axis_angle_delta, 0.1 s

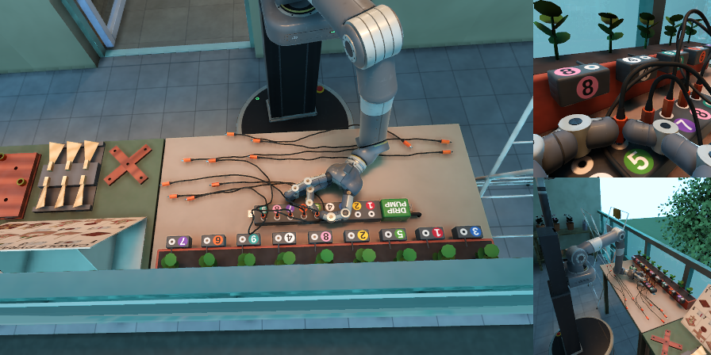R 657 -49 50, 67 -73 -11, -74 -67 0, 3, tips 0 -15 158, 30 95 176, 0 11 161, -30 102 174. Base. Camera 961 -172 1009, -42 0 -91, 13 99 -7

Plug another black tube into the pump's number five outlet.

position: -0.2 0.1 -0.6; rotation: 0.14 0.43 -0.89 0.1; gripper: 0.0; thumb: 0.0 1.8 -1.2; index: 0.0 0.0 0.0; middle: 0.0 -2.8 -2.0; ring: 0.0 0.0 0.0
base: 0.0 0.0 0.0
